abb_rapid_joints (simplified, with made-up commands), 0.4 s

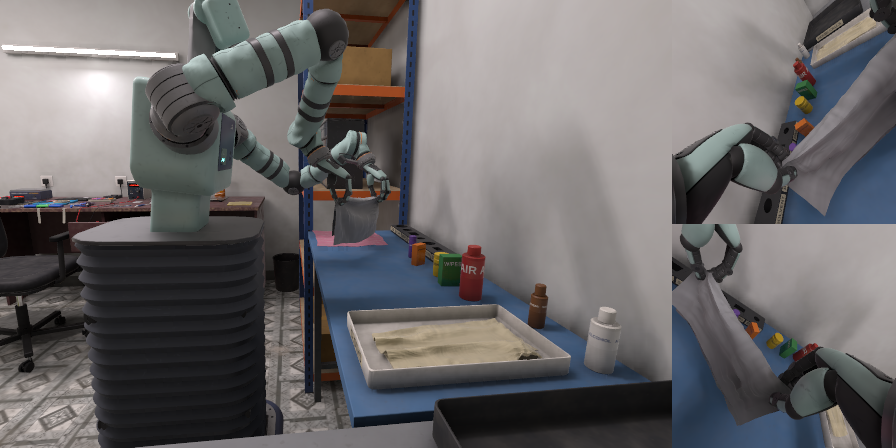R joints 128 23 -107 117 109 -93 173, 392 10 189, 1 0 -100, 90 -44 1, 0, tips 13 34 103, 18 47 105, 4 47 105. L joints 46 37 -17 103 89 -104 30, 535 161 176, 0 0 -100, -72 70 0, 0, tips 14 -38 102, 18 -49 104, 4 -50 104. Torso joints 242. Base. Camera 265 -927 308, 12 97 -19, 99 -12 1
T_ROB_R: MoveAbsJ [128.0,23.0,-107.0,116.8,109.1,-93.2,172.9], v10, fine, tool0;
T_ROB_R: g_MoveTo 0.0;
T_ROB_R: Set_thumb [13.4,34.3,103.3];
T_ROB_R: Set_index [18.0,46.8,105.1];
T_ROB_R: Set_middle [4.0,46.7,105.3];
T_ROB_L: MoveAbsJ [46.3,37.4,-16.8,103.5,89.0,-104.0,30.0], v10, fine, tool0;
T_ROB_L: g_MoveTo 0.0;
T_ROB_L: Set_thumb [13.6,-37.6,102.2];
T_ROB_L: Set_index [17.9,-49.2,104.3];
T_ROB_L: Set_middle [3.6,-49.7,103.9];
Set_torso [242.3];
Set_base [0.0,0.0,0.0];

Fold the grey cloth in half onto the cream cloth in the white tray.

T_ROB_R: MoveAbsJ [127.8,23.3,-107.0,116.9,108.8,-93.1,172.7], v20, fine, tool0;
T_ROB_R: g_MoveTo 0.1;
T_ROB_R: Set_thumb [14.3,44.0,99.3];
T_ROB_R: Set_index [16.8,37.8,102.1];
T_ROB_R: Set_middle [4.0,43.0,103.6];
T_ROB_L: MoveAbsJ [46.5,37.3,-17.0,103.2,88.8,-104.1,30.0], v20, fine, tool0;
T_ROB_L: g_MoveTo 0.4;
T_ROB_L: Set_thumb [13.6,-43.3,100.0];
T_ROB_L: Set_index [17.4,-43.3,102.2];
T_ROB_L: Set_middle [3.6,-48.1,103.2];
Set_base [1.3,-1.2,-0.6];
